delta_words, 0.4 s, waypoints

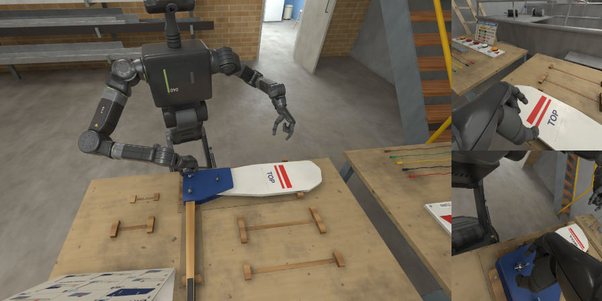R -180 776 638, -1 100 0, 72 1 69, 25, tips 15 19 125, 15 75 125, 7 43 74, -10 40 66, -21 39 60. L 273 649 768, -32 81 -49, -85 -1 53, 32, tips 15 -14 124, 15 -79 125, 6 -44 75, -10 -41 66, -21 -39 60. Base. Camera 863, 0 70 71, 100 0 0

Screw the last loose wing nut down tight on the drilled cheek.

R down 12 near 1 tipaway 0 close 10t500508499i500492500m500500500r500500500l501500500 L right 0 close 1t501500500i500500500m500500500r500500500l501500500 B500500500
